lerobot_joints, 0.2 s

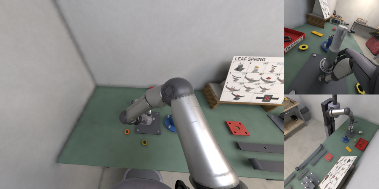R joints 114 -12 42 101 99 83 33, 430 -15 71, 52 -13 -85, -24 -97 0, 44, tips 13 0 105, 12 78 106, 5 37 62, -8 34 55. Torso joints 836. Base. Head 4 49. Camera 129 5 647, 66 5 -75, 7 -100 0
{"j1.pos": 113.9, "j2.pos": -11.9, "j3.pos": 42.3, "j4.pos": 101.0, "j5.pos": 98.7, "j6.pos": 83.1, "j7.pos": 33.5, "grip.pos": 55, "thumb_x.pos": 12.7, "thumb_y.pos": 0.5, "thumb_z.pos": 104.7, "index_x.pos": 12.4, "index_y.pos": 77.7, "index_z.pos": 105.7, "middle_x.pos": 5.2, "middle_y.pos": 36.8, "middle_z.pos": 61.9, "ring_x.pos": -8.4, "ring_y.pos": 34.0, "ring_z.pos": 54.9, "t1.pos": 836.3, "forward.pos": 0.0, "left.pos": 0.0, "turn_left.pos": 0.0, "pan.pos": 4.3, "tilt.pos": 48.6}

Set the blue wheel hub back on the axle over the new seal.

{"j1.pos": 113.9, "j2.pos": -11.9, "j3.pos": 42.2, "j4.pos": 101.1, "j5.pos": 98.6, "j6.pos": 83.0, "j7.pos": 33.6, "grip.pos": 55, "thumb_x.pos": 12.6, "thumb_y.pos": 0.6, "thumb_z.pos": 104.7, "index_x.pos": 12.5, "index_y.pos": 78.0, "index_z.pos": 105.7, "middle_x.pos": 5.2, "middle_y.pos": 36.8, "middle_z.pos": 62.1, "ring_x.pos": -8.3, "ring_y.pos": 34.0, "ring_z.pos": 55.7, "t1.pos": 836.3, "forward.pos": 0.0, "left.pos": -0.2, "turn_left.pos": 0.0, "pan.pos": 4.3, "tilt.pos": 48.6}
